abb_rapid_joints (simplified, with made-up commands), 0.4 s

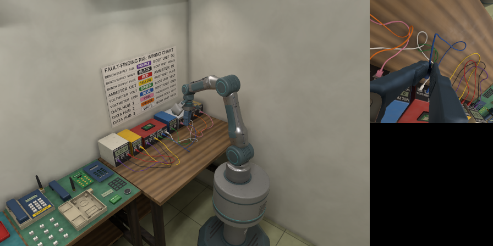R joints 13 14 103 11 67 -33, 497 -65 149, -4 19 -98, -27 94 19, 8. Torso joints 23. Base. Camera -512 1146 1087, 56 -66 -51, -77 -64 -1
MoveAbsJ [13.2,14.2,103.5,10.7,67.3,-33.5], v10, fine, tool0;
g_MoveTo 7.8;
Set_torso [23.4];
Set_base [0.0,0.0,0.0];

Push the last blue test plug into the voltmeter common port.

MoveAbsJ [14.7,27.6,93.4,10.4,62.2,-21.2], v300, fine, tool0;
g_MoveTo 7.6;
